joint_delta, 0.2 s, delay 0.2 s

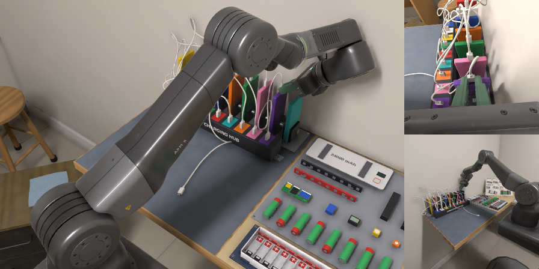R joints 14 66 34 47 93 -106, 744 -47 172, 1 74 -67, 100 -1 1, 11. Torso joints 528. Base. Camera -119 -424 836, 58 46 -67, 60 -80 -2

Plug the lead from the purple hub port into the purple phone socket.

R498511503496490493489 B500500500
